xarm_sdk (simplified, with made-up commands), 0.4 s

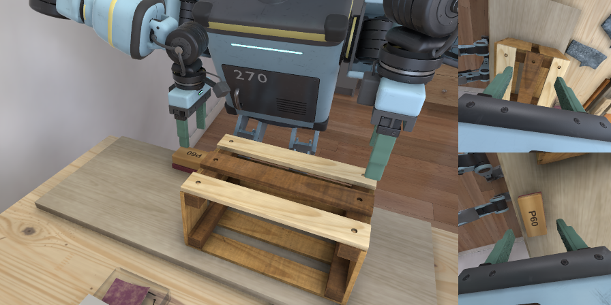R 351 -117 126, -1 0 -100, 100 -3 -1, 75. L 505 252 263, 1 0 -100, 100 -6 1, 75. Base. Camera 945 181 538, -77 -27 -58, -34 94 2
right.set_servo_cartesian([350.6, -117.1, 125.8, -179.6, -0.2, 88.0])
right.set_gripper_position(581)
left.set_servo_cartesian([505.1, 251.9, 262.5, 179.7, 0.2, 86.3])
left.set_gripper_position(580)
base.move(0.0, 0.0, 0.0)

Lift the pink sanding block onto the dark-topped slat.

right.set_servo_cartesian([350.3, -116.8, 116.8, -179.4, 0.1, 87.8])
left.set_servo_cartesian([505.0, 251.9, 262.4, 179.6, 0.1, 86.3])
base.move(-0.1, -0.1, 0.0)
